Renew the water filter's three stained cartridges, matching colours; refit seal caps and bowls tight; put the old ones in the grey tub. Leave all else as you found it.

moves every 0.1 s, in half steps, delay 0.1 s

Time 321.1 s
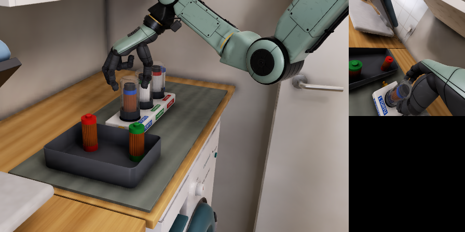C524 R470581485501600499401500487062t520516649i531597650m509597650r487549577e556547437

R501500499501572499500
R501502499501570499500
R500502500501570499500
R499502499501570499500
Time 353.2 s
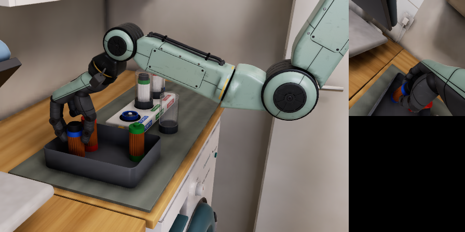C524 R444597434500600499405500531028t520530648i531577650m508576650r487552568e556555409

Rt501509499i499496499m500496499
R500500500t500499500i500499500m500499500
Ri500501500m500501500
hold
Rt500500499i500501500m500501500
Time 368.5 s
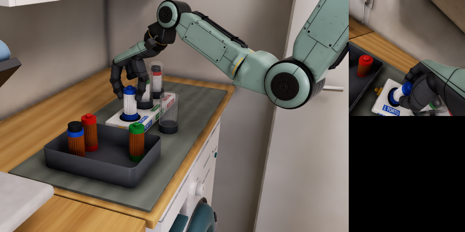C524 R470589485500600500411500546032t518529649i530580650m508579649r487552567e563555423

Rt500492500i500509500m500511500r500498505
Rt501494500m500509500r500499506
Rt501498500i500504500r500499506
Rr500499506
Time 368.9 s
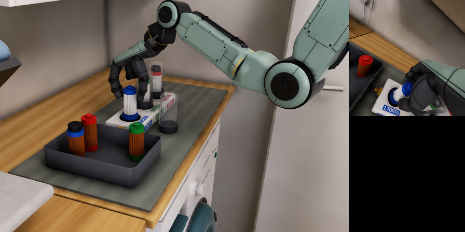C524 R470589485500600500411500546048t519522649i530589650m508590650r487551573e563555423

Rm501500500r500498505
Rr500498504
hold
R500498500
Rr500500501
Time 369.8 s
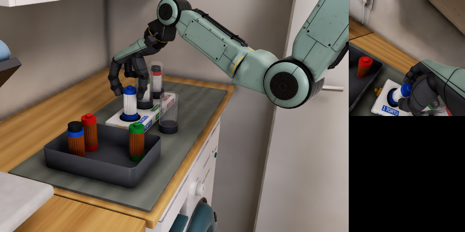C524 R470586485500600500411500546048t519523649i530589650m509590650r487548580e563555423

R485434467500494500500
R468462439499492499500
R457490419500492497500
R456508412501492499500
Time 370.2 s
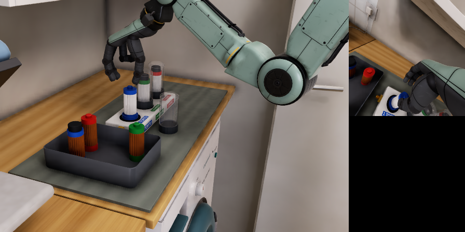C524 R467574478499600500410500543048t519523649i530589650m509590650r487548580e559553423

R456516412500492500500
R457516413499492501500
R457516413499492501500
R457516413499492501500
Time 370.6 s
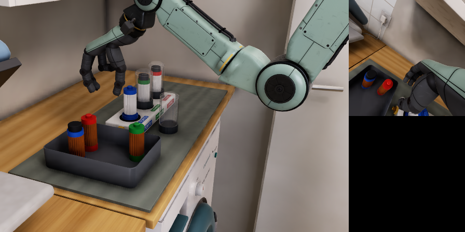C524 R456576458500600501407500537048t519523649i530589650m509590650r487548580e557554417

R457516416499492501500
R461514423500492500500
R468510439
R479506459499496501500
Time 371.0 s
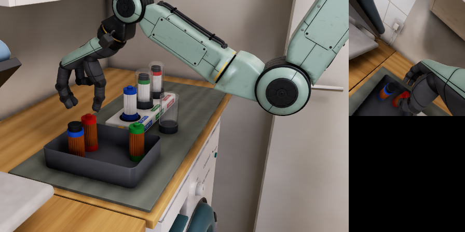C524 R447580440500600500405500532048t519523649i530589650m509590650r487548580e554554411

R489504477
hold
hold
hold
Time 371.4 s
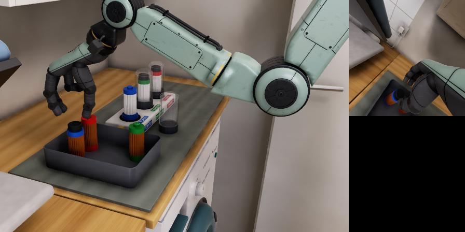C524 R444581434500600500405500530048t519523649i530589650m509590650r487548580e552553410

R501510499t500504500i500497500m500497500
R501520499t500503500i500499500m500499500
R501526499t501508499i500497500m500497500r500501498
R500528500t500501500r500501500
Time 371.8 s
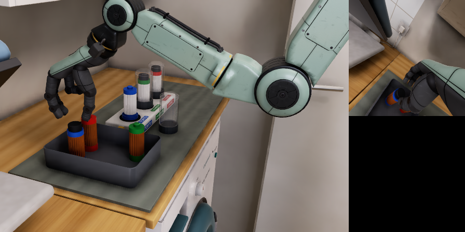C524 R444583434500600500405500530043t519525649i530587650m509588649r487548580e553554409

R500522500t500503500i500498500
R500514500t500509498i500495499m499495499r500500497
Rt500499500i501500500m500499500r500499500
hold
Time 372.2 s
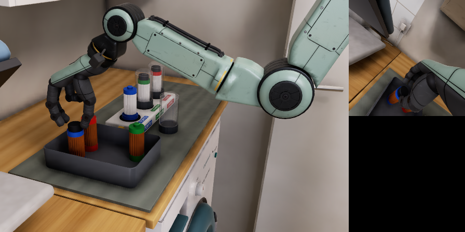C524 R444588434500600500405500530035t520531648i530584650m508585649r487549579e554554409

Ri500502501m500502501r500500502
hold
Rt500501500i500498500m500499500
Rt500505500i500495500m500495500
Ri500494500
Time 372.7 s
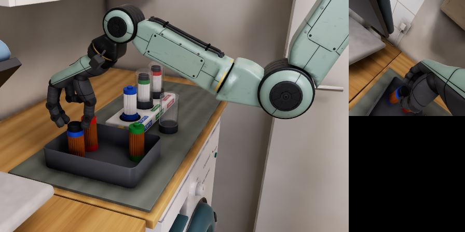C524 R444588434500600500405500530039t520527648i531585650m508585650r487549580e555554409

Rt500504500i500494500m500495500
Rt500503500i500494500m500495500
R500502500t500503500i500494500m500495500
Rt500498500i500499500m500495500
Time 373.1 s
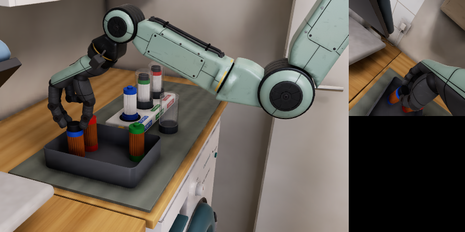C524 R444588434500600500405500530027t520532649i531578650m508579650r487549580e555554409

Rm500495500
Rt500506499i499496499m500499499
Rt501512498i499493499m500499499r500500497
R500498500t500510498i499495499r500500496
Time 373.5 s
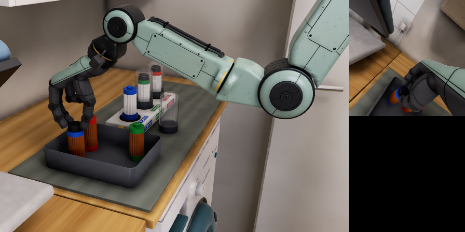C524 R444588434500600500405500530026t520530649i531576650m508575650r487549580e555554409

R500488500t501509498i499494498m500497499
R501476501t501509498r500500497
R504458507500502500500m500496498r500500497
R510446519500504500500t502510498r500500497
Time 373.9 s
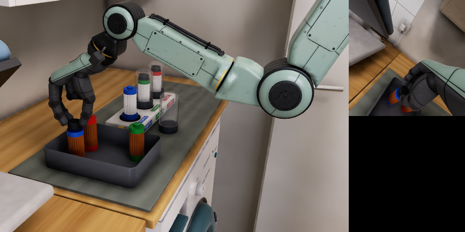C524 R444586434500600500405500530024t519532649i531575650m508576650r487549575e554554409

R522450546500506500500i499494498r500501497
R534464573499508499500t502512497i499493498r500501497
R543478587499508499500t501514497m499496499r500501497
R544486591501508499500r500501497
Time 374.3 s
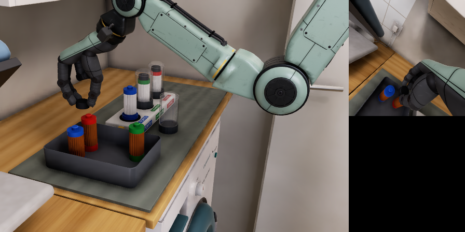C524 R449576443500600500406500534023t519532649i531575650m508575649r487549571e554554412

R544490591501508499500
R544488591500508500500
R544488591500508500500i499492498r500501499
R544492588501508499500
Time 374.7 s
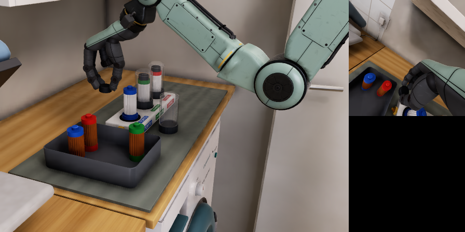C524 R459573463499600499408500540023t519533649i531575650m507575650r487550568e556554419

R541496583501506499500
R537502573501506499500
R525510548501506499500
R512516524
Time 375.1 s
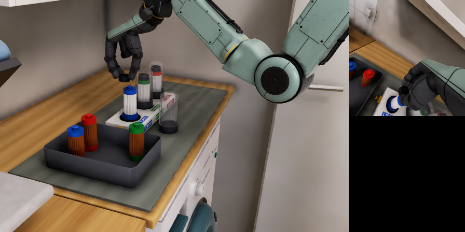C524 R468572481500600500410500544023t519533649i531575650m507575650r487551567e558553425

R504512510
hold
hold
hold
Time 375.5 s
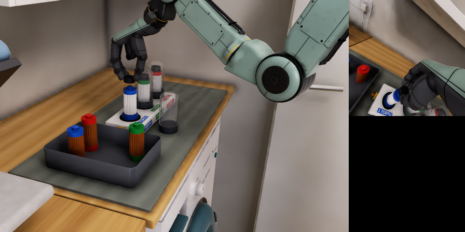C524 R470574485500600500411500546023t519533649i531575650m507575650r487551567e559553426

R500502500
R500506500t503513497
R501508501
R501510501
R500510500
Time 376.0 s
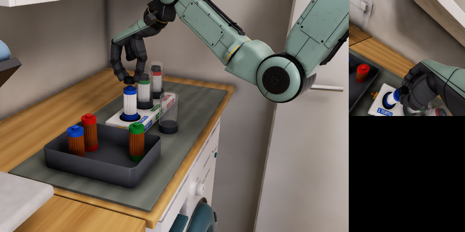C524 R470575485500600500411500546023t519533649i531575650m507575650r487551567e560553426

R501510499
R501510499
R500510500
R500508500
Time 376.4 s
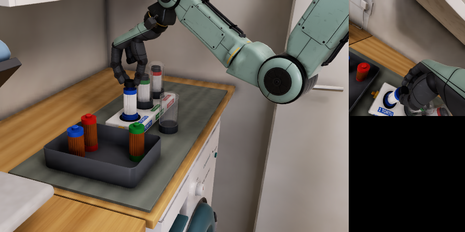C524 R470577485500600500411500546023t520533649i531575650m507575650r487551567e560553425

R500508500
R500510500
R500510500
R500508500
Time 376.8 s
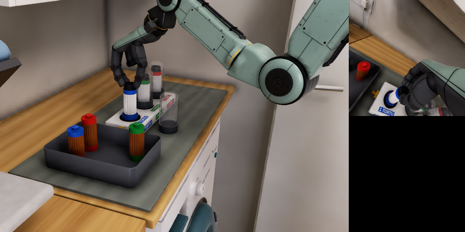C524 R470579485500600500411500546023t520533649i531575650m507575650r487551567e561554425

hold
hold
R500498500
R500490500
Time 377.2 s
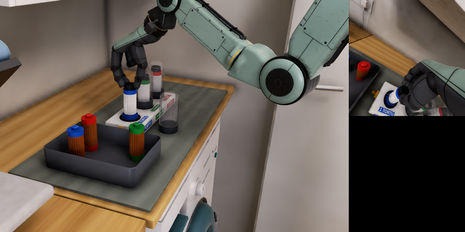C524 R470580485500600500411500546023t520533649i531575650m507575650r487551567e561554425

R500484500
R500480500
R500478500
R500480500
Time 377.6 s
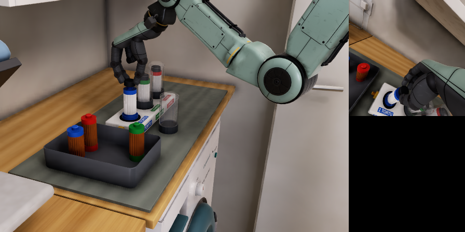C524 R470576485500600500411500546023t520533649i531575650m507575650r487551567e560553425

hold
hold
R500500500
Rt499505499i499497499m500496499
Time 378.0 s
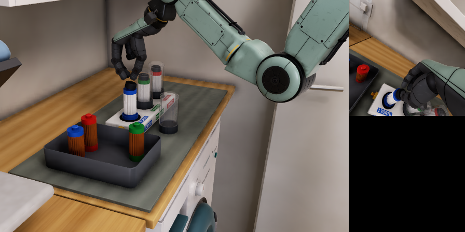C524 R470574485500600500411500546006t522544646i530568648m507572648r487551567e559553426

Rt498492503i501503502m501501502r500497512
Rt498494503i501501502m501499502
Rt499498502i501499501m501498501
Rt500504500i500495500m500495500
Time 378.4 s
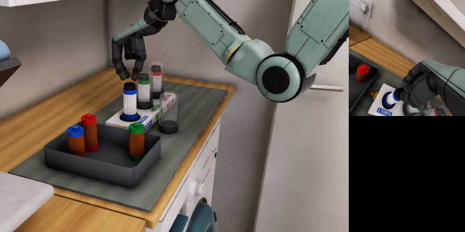C524 R470574485500600500411500546011t520540649i531569650m508570650r487548578e559553426

Rt500506500i500495500m500495500r500500501
Rt500505500i500495500m500495500
R500502500t500504500m500495500
R499506501499502501500t500504500m500497500
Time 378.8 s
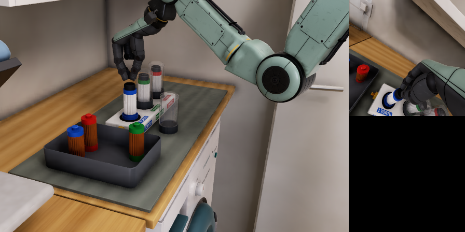C524 R470574485500600500411500546000t520547649i531562650m508563650r487548580e559553426

Rt500501499i500498499m500499499
Rt500506498i499496499m499497498r500500498
Rt501510496i498495498m499495497r500500496
R500488500500498500500t500505499i499500500m500500499r500500497
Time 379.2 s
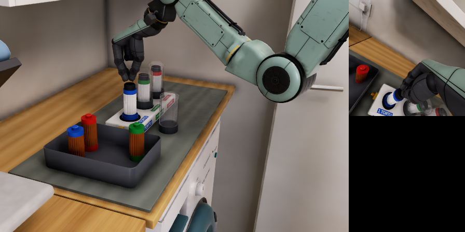C524 R470575485500600499411500546000t520549648i531561650m508561649r487548579e560553426

R501470499500496500500t500486501i501514502m501517502r500500501
R521466502500488500500t500469501i502536502m501534502r500500503
R554476504500478500500t500465501i501536501m500527501
R579496504500470500500i499521498m499521499
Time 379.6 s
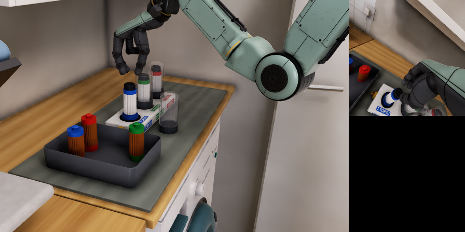C524 R473570485500600500408500540038t520529649i532586652m509586651r487548579e559552427

R592518505499468499500i499507498
R590534504499470499500
R579540504499472499500
R555538502499478499500
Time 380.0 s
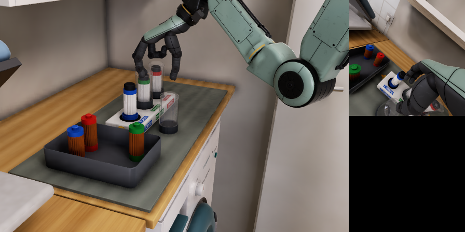C524 R494575486499600500401499516068t519513649i531599650m508600650r487548579e572556425

R530532502499486499500
R511524500499492499500
R503510500
hold
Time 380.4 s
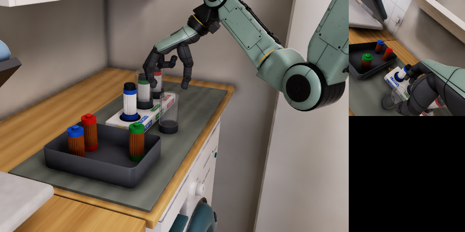C524 R498580486499600499400499509068t519512649i531599650m508600650r487548579e574557424

hold
R500518500501504499500t500501500m500499500
R500538500501506499500
R501550499500506500500
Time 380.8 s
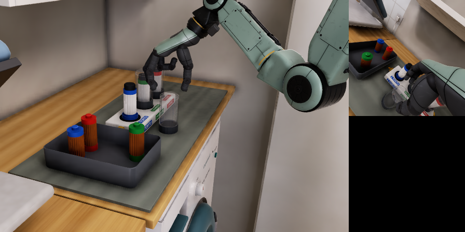C524 R498582486500600500401500510067t519513649i531599650m508599650r487548579e574557424

R501552499500506500500
R500542500501506501500
R500528500
R500512500500502500500
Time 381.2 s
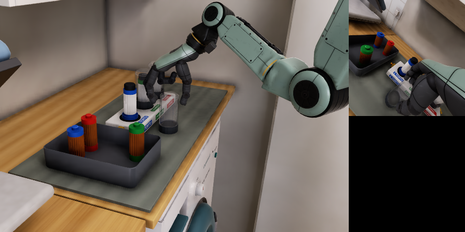C524 R498592486500600500401500514067t519513649i531599650m508599650r487548579e577558420

hold
R500500500
hold
Rt500501500i500499500m500498500
Rt500505500i500495500m500495500
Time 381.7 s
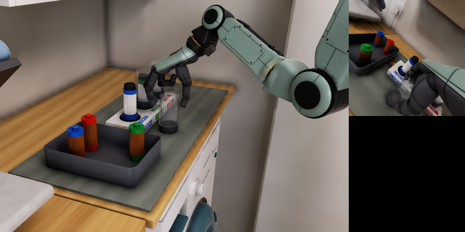C524 R498593486500600499401500515067t519513649i531599650m508599650r487548579e577559419

hold
Rt500504500i500495500m500495500
Rt500504500i500495500m500495500
Ri500495500m500495500
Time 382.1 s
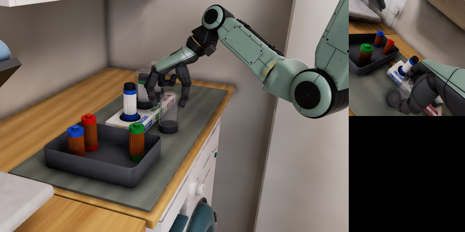C524 R498593486500600499401500515056t519518649i531594650m508593650r487548579e577559419

Rt500498500i500494500m500495500
Ri500494500m500495500
Ri500494500m500495500
Ri500500499m501499500
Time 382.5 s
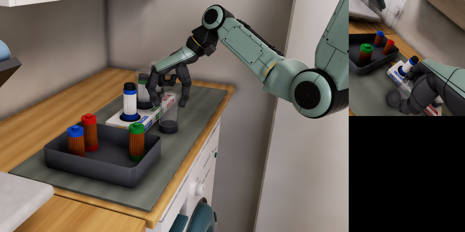C524 R498593486500600499401500515052t519516649i531587650m508587650r487548579e577559419

Rt501511499i499497499m500498499r500500499
Rt501521497i499493498m500494498r500500497
R500496500t502526496i499488498m500490497r500500496
R500480500500496500500r500500496
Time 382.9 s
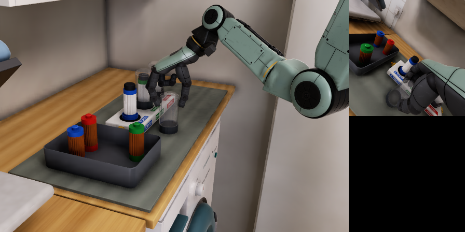C524 R498593486500600499401500515048t519519649i531587650m508586650r487548577e577559419

R500458500500492500500i498486497m500488496r500500497
R499428501500484500500r500500497
R497406500500474500500t502524495r500501497
R494394500500470500500
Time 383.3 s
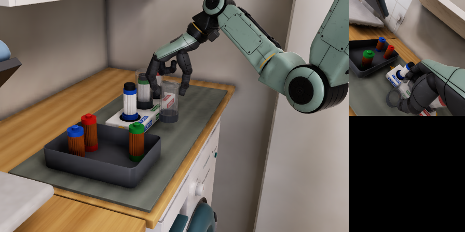C524 R498582486500600500400500506048t520519649i531586650m508586649r487549573e575558423

R489394500499468499500r500501497
R477398500499468499500
R459408498499468499500m499488497r500501497
R431438495499468499500
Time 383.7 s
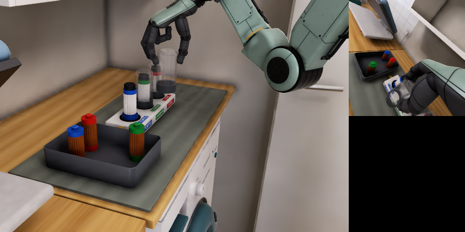C524 R493557486500600501402500479048t520519649i531586650m508586650r487550569e563549440

R407466493499468499500
R402484495499470501500r500501499
R414492495499474501500
R445506495500482500500
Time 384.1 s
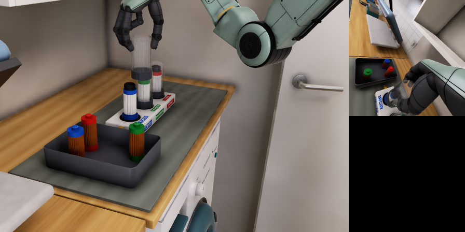C524 R475553485501600500408501460047t520519649i531586650m508586650r487551567e551541446

R473514498501490501500
R492512500500496503500
R500502500500498503500
hold
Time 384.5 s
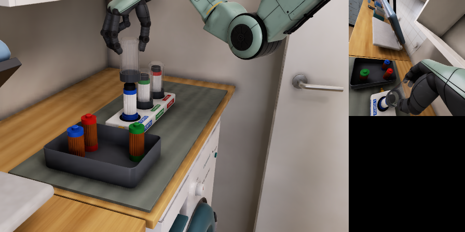C524 R470555485501600500412500453047t520519649i531586650m508586650r487551567e546537448

hold
R499510499501496501500
R499520499501490501500
R499534499500482500500
